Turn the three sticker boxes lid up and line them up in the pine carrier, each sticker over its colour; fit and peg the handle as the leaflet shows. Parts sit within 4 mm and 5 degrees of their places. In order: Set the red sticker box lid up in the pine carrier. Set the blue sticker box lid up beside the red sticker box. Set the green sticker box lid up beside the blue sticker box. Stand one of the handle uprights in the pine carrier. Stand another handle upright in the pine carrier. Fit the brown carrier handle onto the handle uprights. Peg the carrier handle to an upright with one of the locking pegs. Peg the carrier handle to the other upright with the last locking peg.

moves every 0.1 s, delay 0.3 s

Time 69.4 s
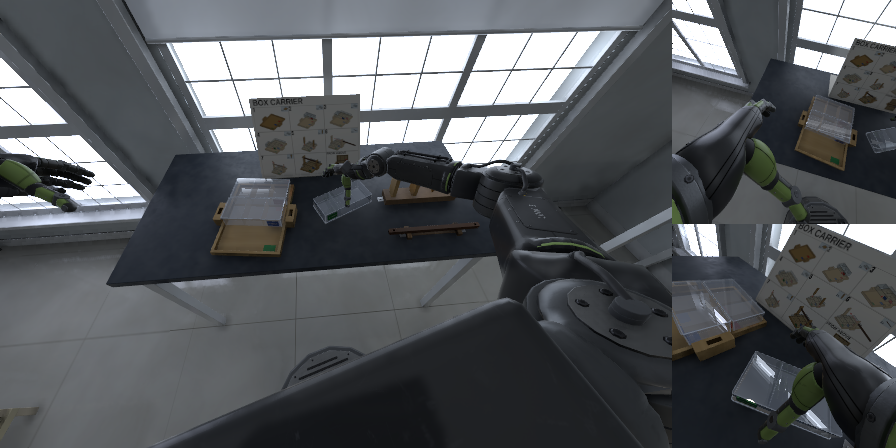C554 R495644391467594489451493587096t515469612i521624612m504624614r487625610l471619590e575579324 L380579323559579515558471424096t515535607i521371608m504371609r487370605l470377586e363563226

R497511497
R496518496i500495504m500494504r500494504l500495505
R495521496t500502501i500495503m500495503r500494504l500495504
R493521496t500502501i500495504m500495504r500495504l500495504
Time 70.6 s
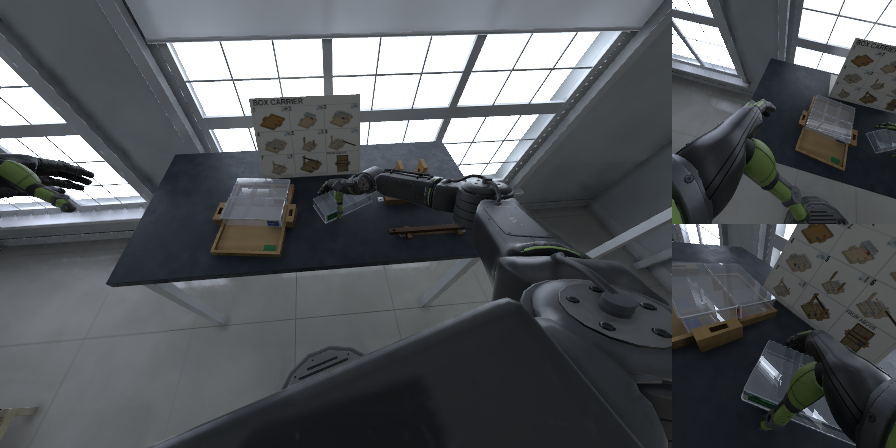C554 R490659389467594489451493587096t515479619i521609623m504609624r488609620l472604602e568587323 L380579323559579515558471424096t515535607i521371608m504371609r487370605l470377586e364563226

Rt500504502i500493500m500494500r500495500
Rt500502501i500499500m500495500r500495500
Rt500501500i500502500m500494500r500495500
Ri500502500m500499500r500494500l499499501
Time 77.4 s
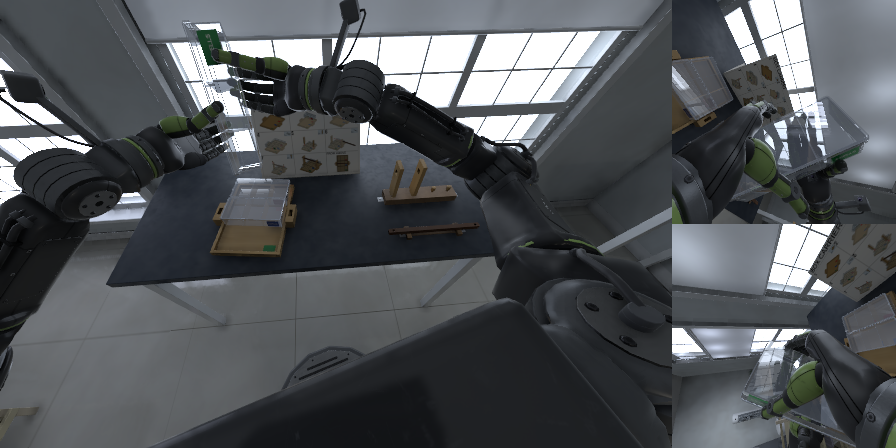C554 R452540357404474490478552582093t515490624i521598626m504598626r487598622l472604602e570573328 L448552346583483553538448424096t515528612i521376611m504375611r487372607l470377586e377586250

hold
Rt498530504
Lt500497504i500504504m500505504r500505504l501502503
hold
Lt500497503i500505504m500505504r500505504l501503503
Lt500497502i500506505m500505504r500504504l501504504
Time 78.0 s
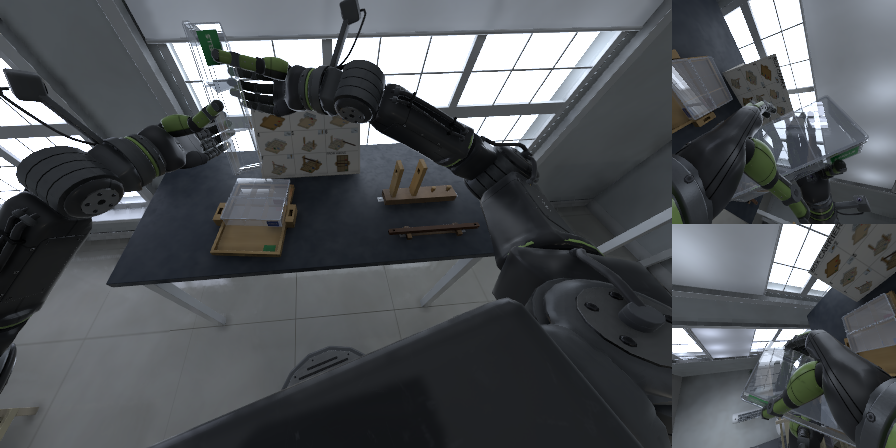C554 R452540357404474490478552582093t514490624i521598626m504598626r487598622l472604602e570573328 L448552346583483553538448424096t515533609i521374610m504373611r487373607l470377586e378586251

Li500506504m500505504r500504503
Lt500498501i500506504m500505504r500505504l500503503
Rt501530504l499500500 Lt500498501i500507504m500505503r500506504l500503503
Lt500497502m500505504r500505503l500504503
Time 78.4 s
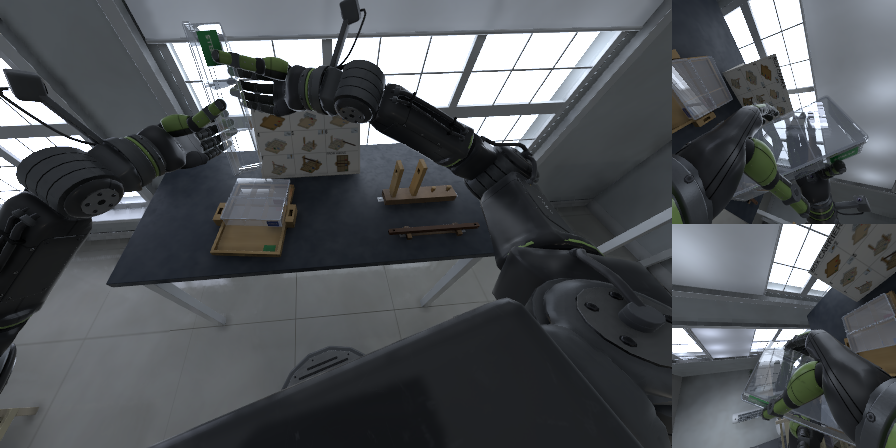C554 R452540357404474490478552582094t514490623i521598626m504598626r487598622l472604602e570573328 L448552346583483553538448424096t515528614i521380616m504380617r487379613l471382591e378586251

Lt500496502i500505503m500505503r500506503l500504503
Lt500496503i501500500m500505503r500505503l500504504
Lt500495503i500499500m500506503r500504503l500506505
Lt500496502i500499499m500505502r500504503
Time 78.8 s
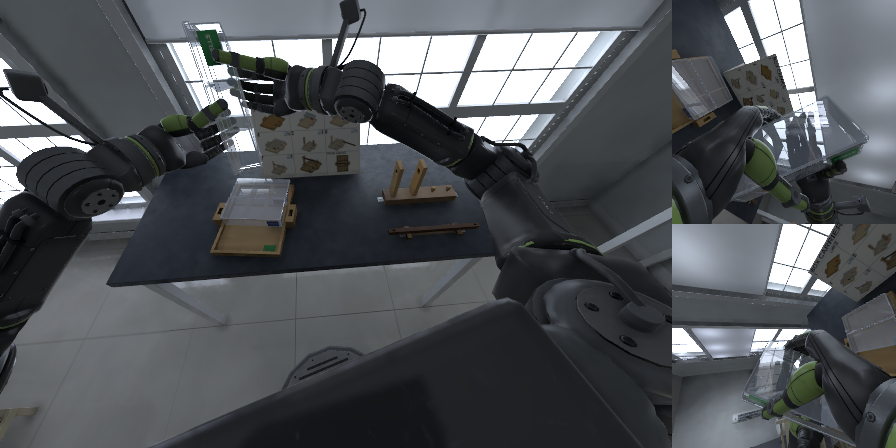C554 R452540357404474490478552582093t515490624i521598626m504598626r487598622l472604602e570573328 L448552346583483553538448424096t515525616i521387620m504386621r487386617l472386595e378586251

Lt500496502m500505502r500500499l501500500
Lt500495503m500505501
Lt500495503l500499499
Lt500495503m500499500r500499500
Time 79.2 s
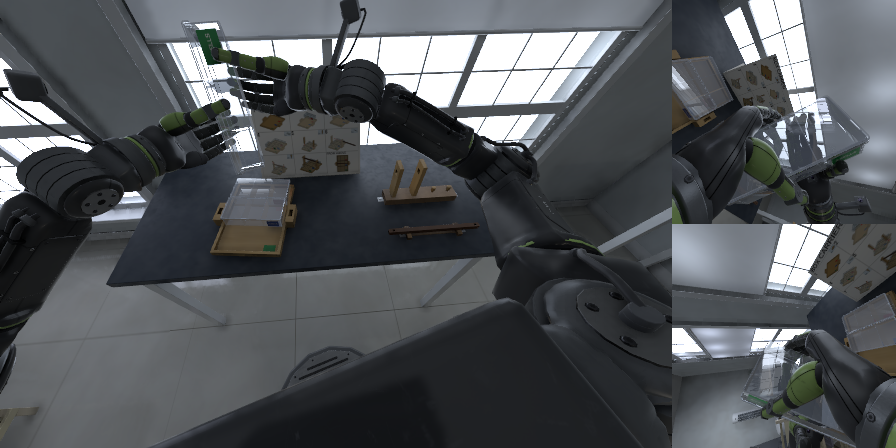C554 R452540357404474490478552582093t516490624i521598626m503598626r487598622l472604602e570573328 L448552346583483553538448424096t515519619i521386620m504393625r487390620l472391599e378586251

Rt497529504r501492501l500501500 Lt500494502r500498500l500499500
Lt500495502
Lt500496501
Rl500498501 Lt500501500l500499499
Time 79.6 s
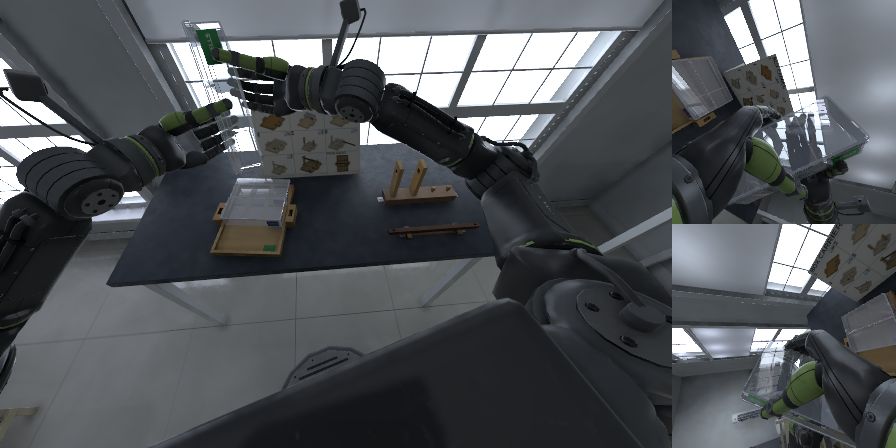C554 R452540357404474490478552582093t516490624i521598626m503598626r487598622l471605602e570573328 L448552346583483553538448424096t515513623i521386620m504393625r487388619l472389597e378586251

Lt500495501i500503501m500503500r500502501l500506504
Lt500487503i500507503m500505501r500503501
Rt498530504l500498501 Lt500481503i500509503m500506501r500504501
Lt500486503i500505502
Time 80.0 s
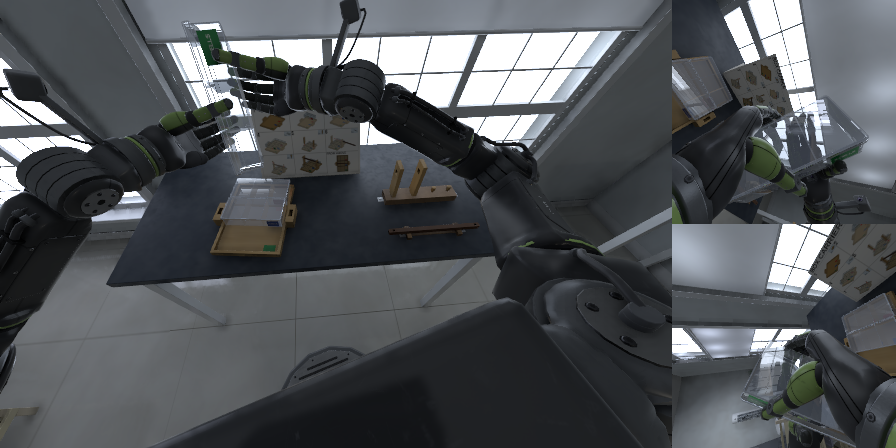C554 R452540357404474490478552582094t515489623i521598626m503598626r488598622l472603603e570573328 L448552346583483553538448424096t515512623i521386620m504392625r487387619l472389598e378586251

Li500505502m500505501
Lt499487503i500505502m500506501l500503502
Rt496530504i501484502l498498501 Lm500505501
Ll500502502
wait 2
Rt498515503i500492501m500495500r500497501l499499501 Lt498483503l500502501
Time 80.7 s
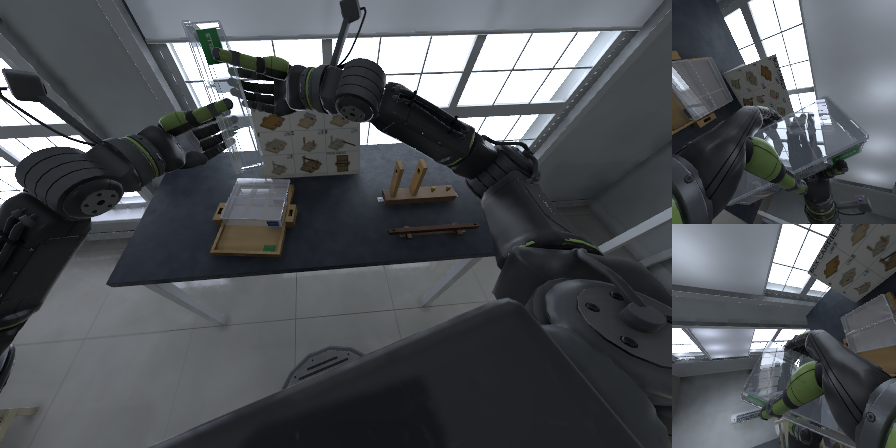C554 R453540357404475490478552582093t516489623i521597626m503597626r488597622l472602603e570572328 L448552346583484553538448424096t516510624i521390621m504395626r487391620l472392600e378586251

Rt500501500i500499500m500499500r500500501l500501500
Rt500498499i500502500m500502500r500502500l500502499 Lm501506501l500501501
Rt500496498i500504500m500504500r500504500l500503498 Lt499486502i500507502l500499500
Rt499493496i500509497m500511498r500511498l500502498
Rt499495497i500509497m500510498r500510498 L501499499t500487502m501507500r500502501l500504502
Rt499500500l500502498
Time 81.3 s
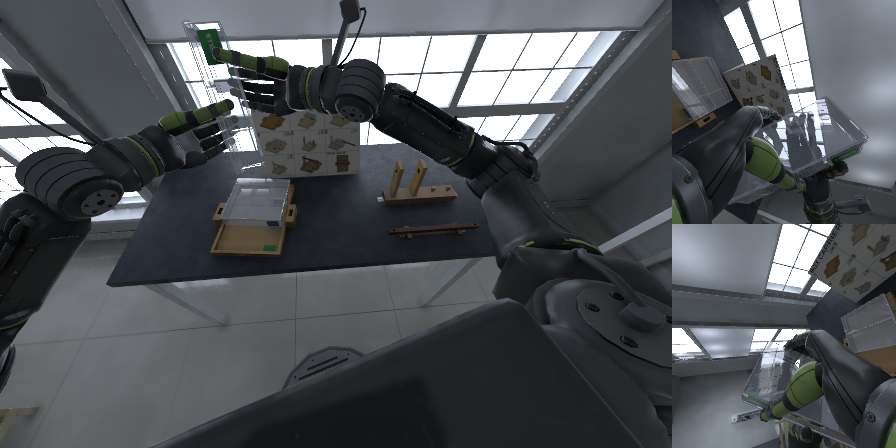C554 R452540357404475490478552582096t516487623i521599625m503598626r487598623l472603603e570572328 L448552346583483553538448423096t514507625i521389621m504394626r487391620l472391599e378586251

Rt500504502i500504498l499504497
Rt501503502i500500499l498505497 Lt500487502r500502501
Rl498505497
Rt499500500l498505496 Lr500502501l500499500
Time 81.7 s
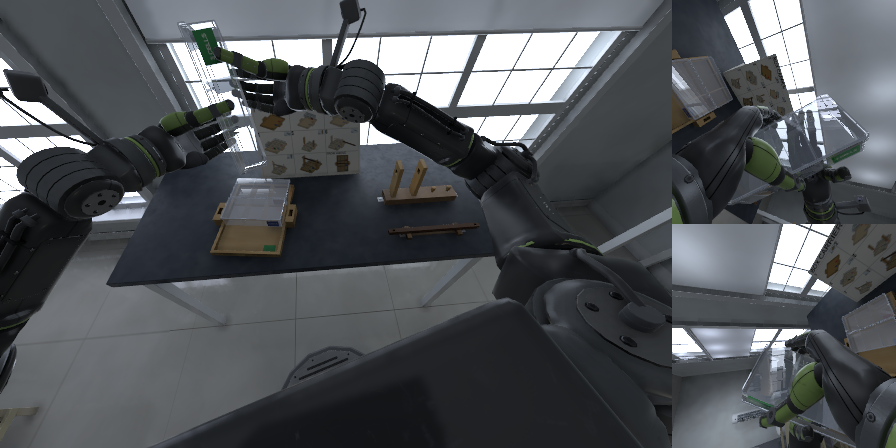C554 R452540357404474490478552582096t515482620i521608623m503609624r487609621l473604602e570573328 L448552346583483553538448424096t515506624i521390621m504395625r487391620l472393601e378586251

Rt499500500m501500500l500501499
Rl500499501
Lt499488502i500507502m500507501r501504501l500499499
hold
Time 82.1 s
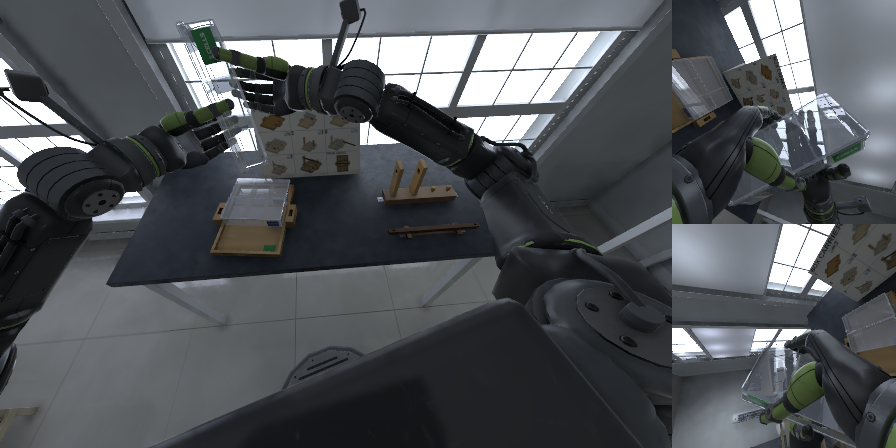C554 R452540357404474490478552582096t516485622i521605625m503609624r487609620l472609599e570573328 L448552346583483553538448424096t516506624i521390621m504395625r487392621l472393601e378586251

R504499500 L496499497
R511500503 L489499494r500503501l500501501e491493489
R520501506501500499500 L485503494501501503500
R527502508503500497500 L486512496502503508500
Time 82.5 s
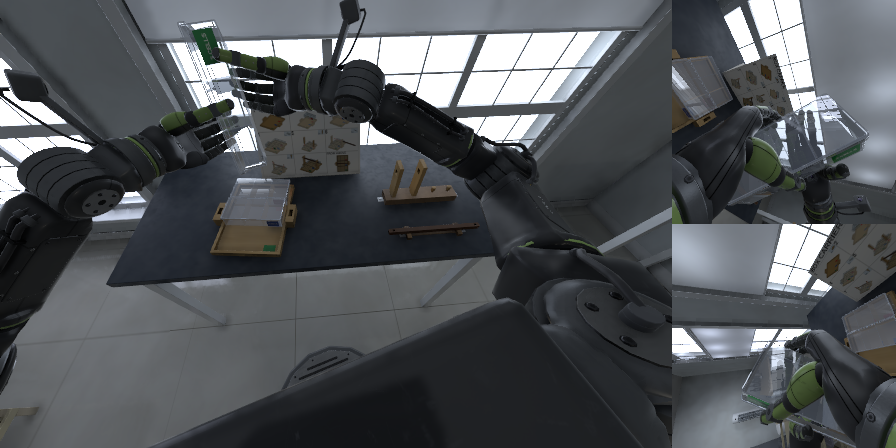C554 R452540357404474490478552582096t515485622i521604625m504609624r487609620l472607600e570573328 L448552346583483553538448424096t515506624i521390621m504395625r488392621l472391599e378586251

R529504508506499494500 L489520500502504513500t499487502l500504502
R528508508510499491500 L491525502503505516500
R525510507512499489500 L492527503504506517500
R524511505513499488500 L492528503504507518500l500499500
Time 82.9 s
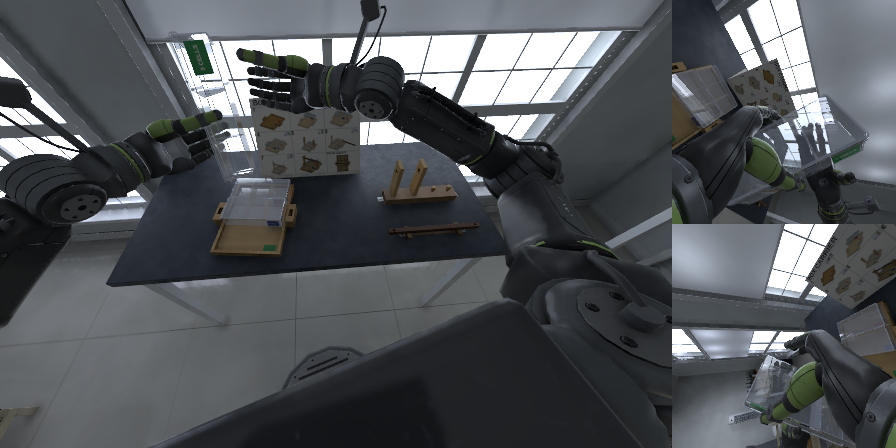C554 R461541360403478490479550584096t515485622i521604625m504609624r487609620l472607600e577571325 L442556344586489550540452422096t515506624i521390621m504395625r487392621l472392600e374583245

R523511504513499487500 L492528502503506518500
R523510504513499486500 L492527502503506518500
R523511504513499486500 L492527502504506518500m501507501l500503502
R523510504514498487500 L493528502504506518500
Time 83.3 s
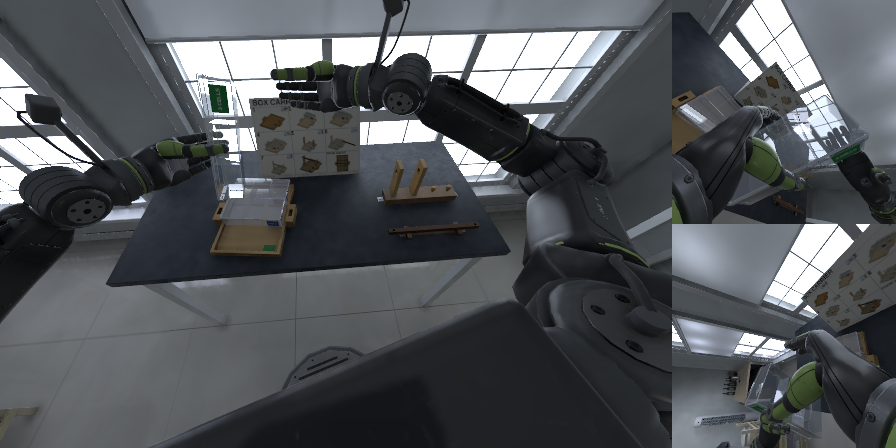C554 R472546363401496486486538591096t515485622i521604625m504609624r487609620l472607600e588566321 L439569345590510542543467416096t515506624i521390621m504395625r487392621l472392600e371580241

R523511503513498487500 L493528502503506517500
R523511504513499487500 L493527503504506517500
R522511504513499487500 L493527502504506518500e500497503
R522511504514499487500 L494528502503506518500
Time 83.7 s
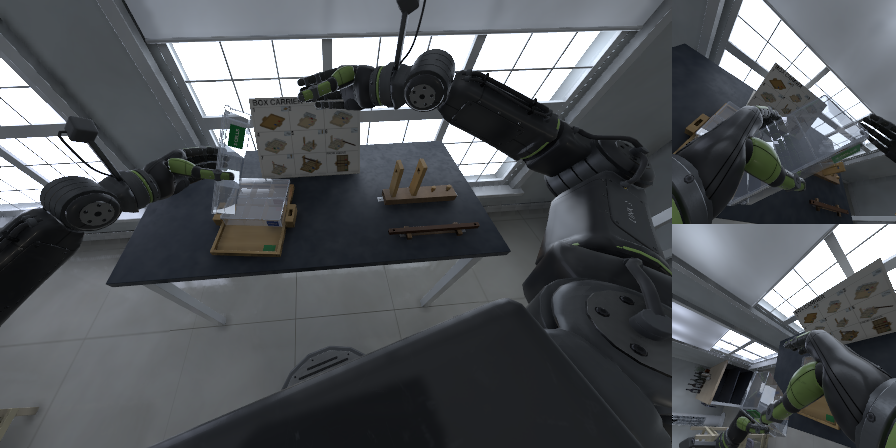C554 R482552366403519486490522597096t515485622i521604625m504609624r487609620l472607600e595562316 L435583347588532535542483411096t515506624i521390621m504395626r487392621l472393600e370579241

R523511503514499487500 L493527502504506518500
R523512503513499487500 L494528502504506517500
R522511503513499487500 L494528502503506517500
R521511503513499487500 L494528502503506518500
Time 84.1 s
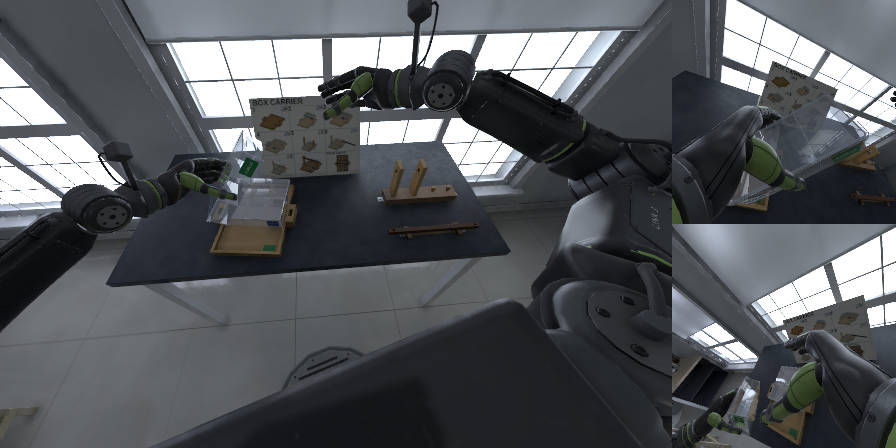C554 R492558368409540490491504600096t515485622i521604625m504609624r487609620l472607600e601560311 L432596348580552529536498407096t515506624i521391621m504395626r487392621l472393600e371579242

R521511503513499487500 L493528502504506518500
R522512503513499487500 L494528501504506517500
R522512503513499487500 L494528501504506517500
R522511503513498487500 L494527502504506517500
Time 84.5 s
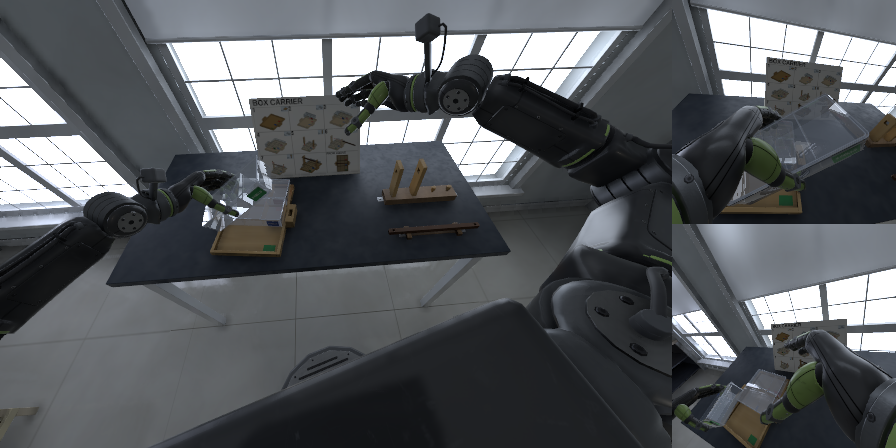C554 R503565370420560500488484598096t515485622i521604625m504609624r487609620l472607600e607559305 L428611349564572525524513404096t515506624i521391621m504395626r487392621l472393600e372580244

R522511503513498487500 L494528502503506517500
R521512502513499487500 L495527501503505517500
R521513502513499487500 L495528501503505515500
R521512503514499487500 L495530501503505513500e506507506
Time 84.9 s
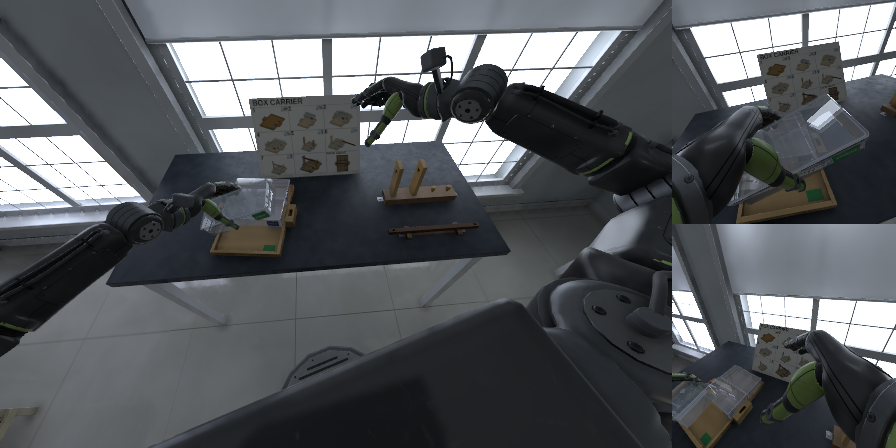C554 R512570373431572510482470594096t515485622i521604625m504609624r487609620l472607600e610558301 L425623351549584524512521403096t515506624i521391621m504395626r487392621l472393600e373582245

R519511502512499489500 L496531500503504510500e506508505
R515509501509499491500 L498528500502502506500
R509505500506500494500 L499519499501500503500
R504501500 L500508499
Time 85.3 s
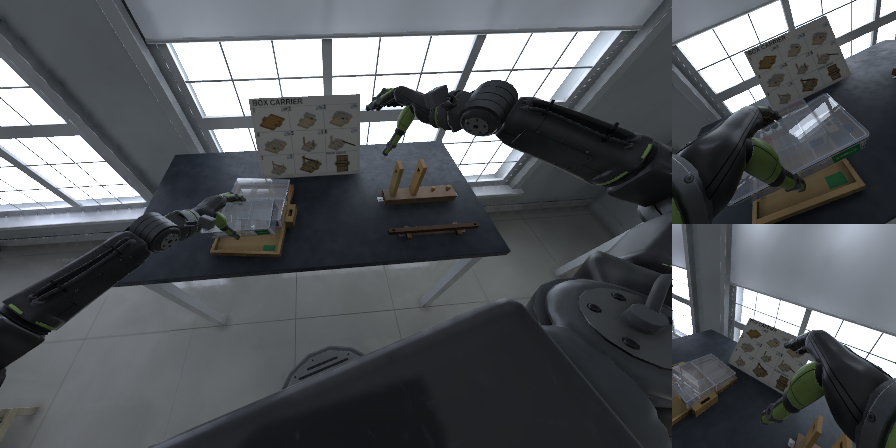C554 R522577375446581525474456586096t515485622i521604625m504609624r487609620l472607600e613557295 L422637351531592525499526404096t515506624i521391621m504395626r487392621l472393601e375585248

hold
L500498499500500500500i500507503r500502501l499501501
L500498498
hold
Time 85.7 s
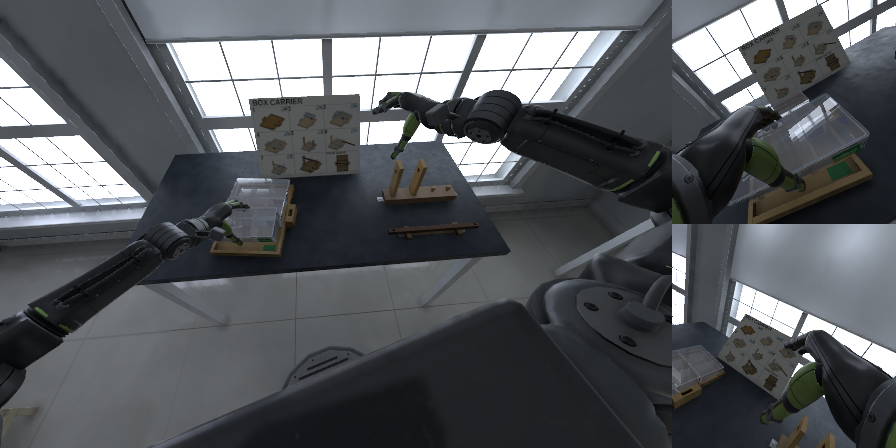C554 R526579376452582530470452583096t515485622i521604625m504609624r487609620l472607600e615557292 L422644352528593526498527404096t515506624i521391621m504395626r487392621l472393601e378589248

hold
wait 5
R499499498 L498498499
hold
R499499498
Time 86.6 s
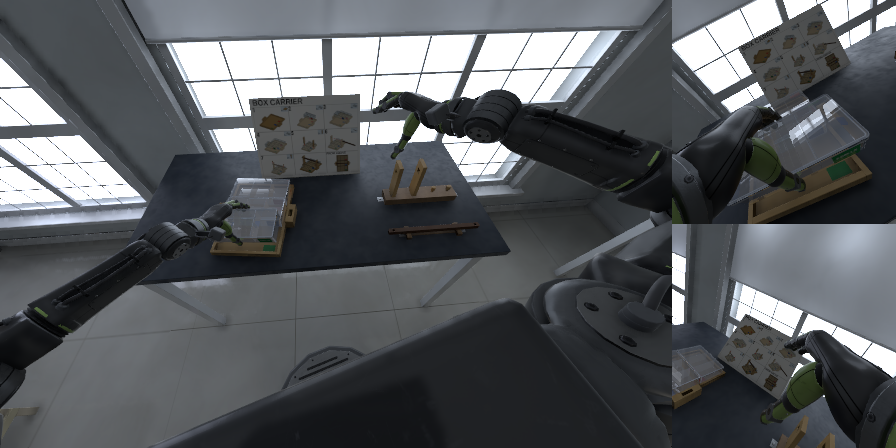C554 R526579376452582530471452583096t515485622i521605624m504609624r487609620l472607600e615557293 L422644352528593525497527404096t515506624i521390621m504395626r487392621l472393601e378589248

hold
hold
L499505498502500503500
L497512497504499507500
L496516496505498508500
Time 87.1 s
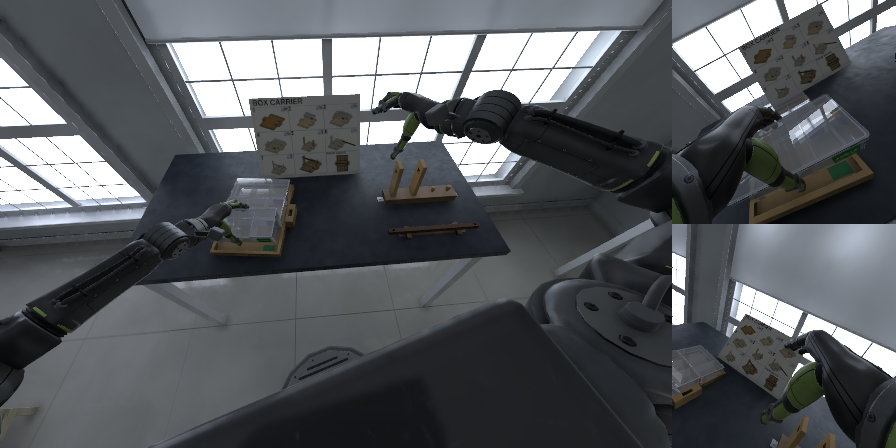C554 R526579376452582530471452583096t515485622i521605624m504609624r487609620l472607600e615557293 L422644352528593526497527404096t515506624i521390621m504395626r487392621l472393601e377589248

L496515497505499507500
L498512498503499505500
L500509499
L501506499
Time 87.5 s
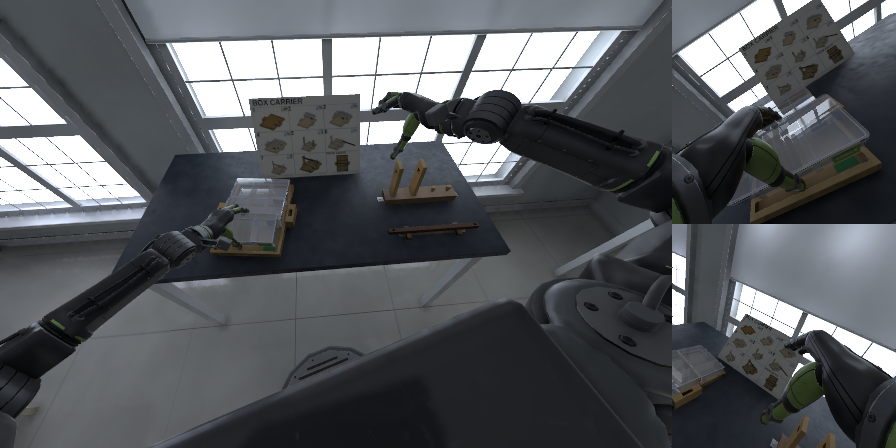C554 R526579376452582530470452583096t515485622i521605624m504609624r487609620l472607600e615557293 L420649351519593531496532405096t515506624i521390621m504395626r487392621l472393601e379594246

L502504499t498487502i501508502r500503501
L501504499500501498500
L499504499500501497500
L497504498501500497500
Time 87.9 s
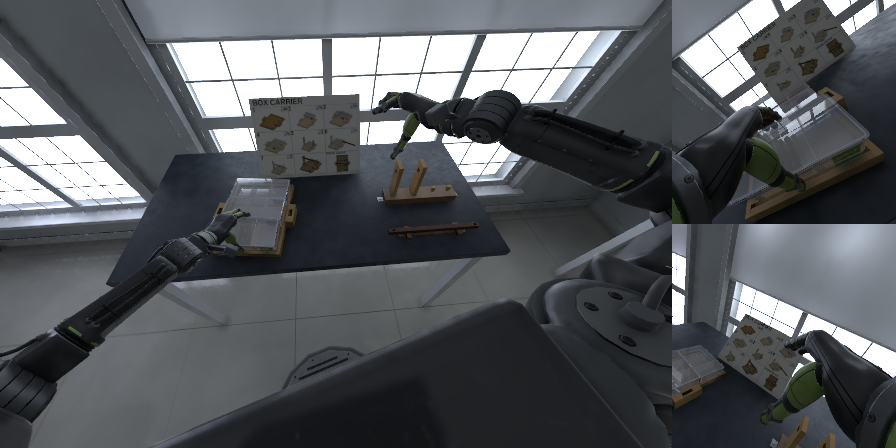C554 R526579376452582530471452583096t515485622i521605624m504609624r487609620l472607600e615557293 L420654351516593532496533406096t515506624i521391621m504395626r487392621l472393601e382599245

L497504498500500498500
hold
hold
hold
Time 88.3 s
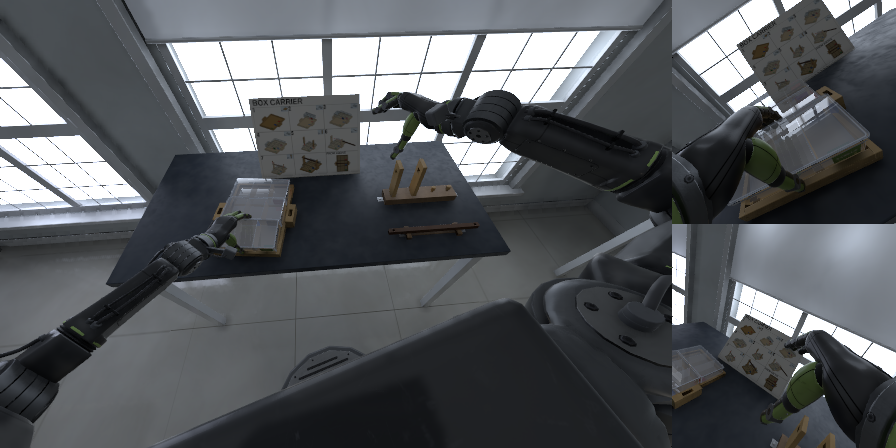C554 R526579376452582530471452583096t515485622i521605624m504609624r487609620l472607600e615557293 L420656351519593532496534406096t514506624i521391621m504395626r487392621l472393601e382599245

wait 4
L500498499t500493501i500503501m501503500r500501500l500501500
L500497499t501500500i500500501m500500501r500500501l500499500
L500496499t500502500i500498499m500498499r500498499l500498499
L500495499t499504500i500496497m500496498r500496497l500495497
Lt499508497i500490492m500492494r500494496l500494495
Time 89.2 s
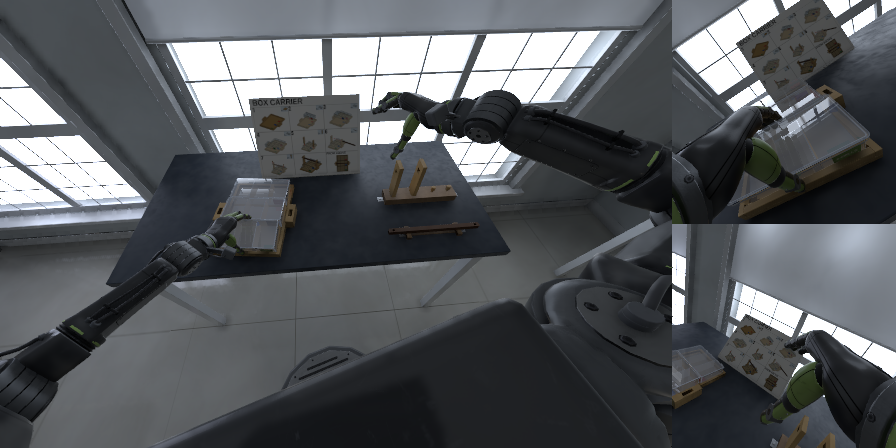C554 R526579376452582530471452583096t515485622i521605624m504609624r487609620l472607600e615557293 L420656351519593532496533406096t515507624i521391621m504395626r487392621l472394601e382598245

Lt500513493i500489493m500491494r500493496l500496497
L499499498t501510495i500495498m500494497r500497498
Lt500505497i500502503m500499500
L500498499t501499500i500507505l500501501
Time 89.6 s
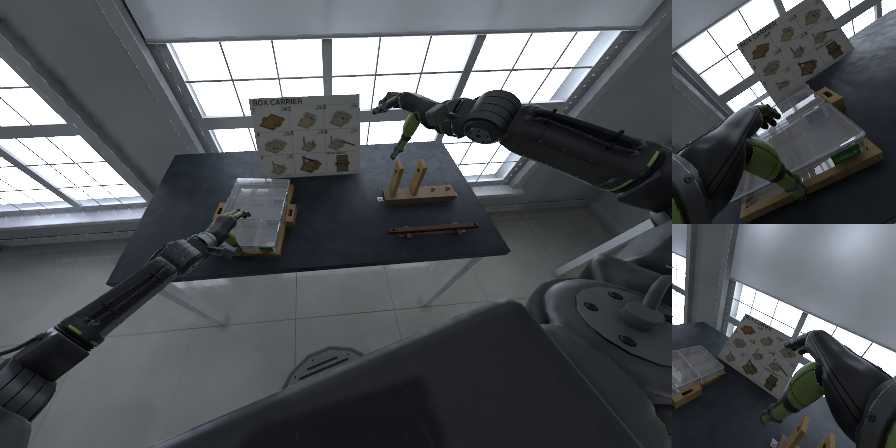C554 R526579376452582530471452583096t515485622i521605624m504609624r487609620l472607600e615557293 L420655351520593532496533406096t514515622i521383616m504389622r487387618l472388597e382598245

L500498499t500498501i500506504
hold
Lt500499500
hold
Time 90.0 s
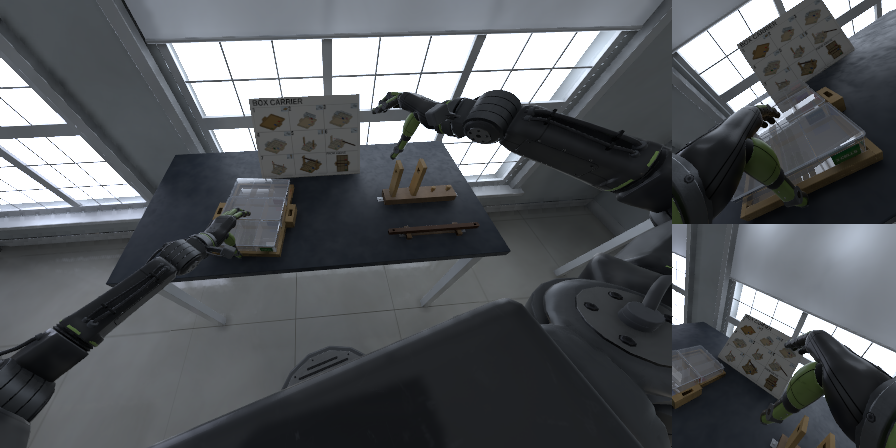C554 R526579376452582530471452583096t515485622i521605624m504609624r487609620l472607600e615557293 L420655351520593532496533406096t515521618i521384618m504386621r487385617l472388597e382598245

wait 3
Ri501503499r500499500
Rt500501500i502502499m500499500r500480501l501492504
Rt500502501i502500500m501498501r501448489l503465507
Rt500503501i502499500m502498501r502436459l506437486
Rt500502501m502498501r502457449l506443459
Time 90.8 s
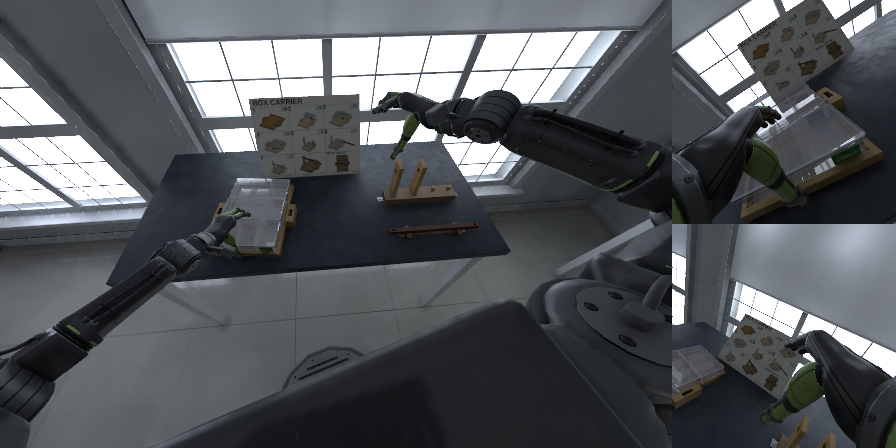C554 R526579376452582530471452583096t515485622i521606624m504609624r487609621l472607600e615557293 L420655351520593532496533406096t515520618i521386620m504386621r487385617l472388597e382598245

Rr501486462l501472457
Rr501499484l501495476
Rl501501491
Rr500500498
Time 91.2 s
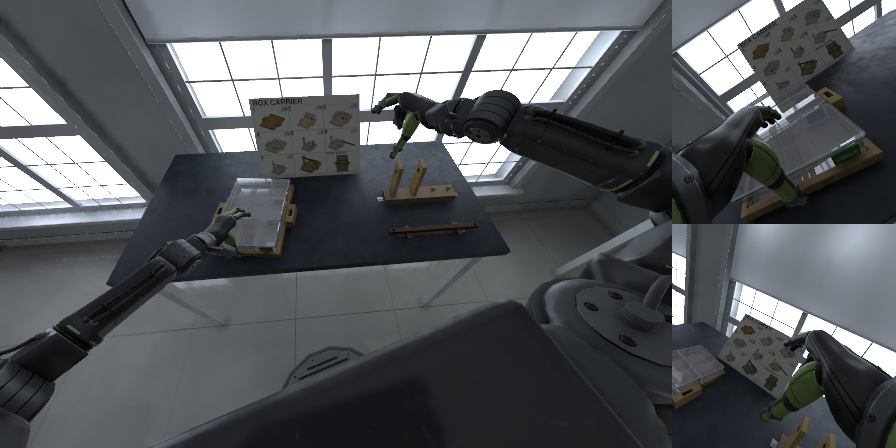C554 R526579376452582530471452583096t515487623i523606624m506607625r489541584l477543587e615557293 L420655351520593532496533406096t515520618i521386620m504386621r487385617l472388597e381598245

Rr500500498
R500500499501499499500t500514502i500487502m500491501l501500499 L500497499
R502503501502496497500t500517502i500483502m500487501 L500489499
R504507504504493494500t500515501i500485501m500488500 L498479498
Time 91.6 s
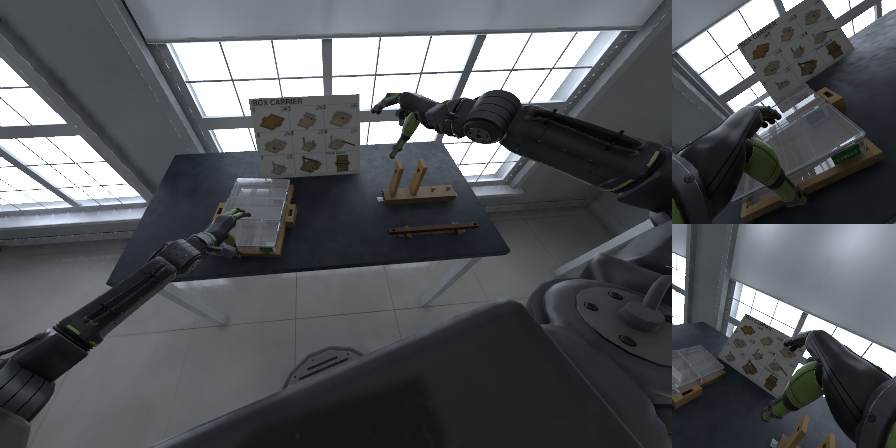C554 R526579376452582530471452583096t515487623i524606624m506606625r490541568l478539561e615557293 L420655351520593532496533406096t515520618i521386620m504386621r487385617l472388597e382598245

R506511507505490491500t500510500i500489500m500489500 L496470496501500500500
R508515509506488489500t500511500i500489500m500489500 L492463494502499500500
R509516510507487488500t500506500i500495500m500488500 L484458488503497501500e483481484
R509515510507487488500t500504500i500495500m500495500 L478456482504496503500e481479477
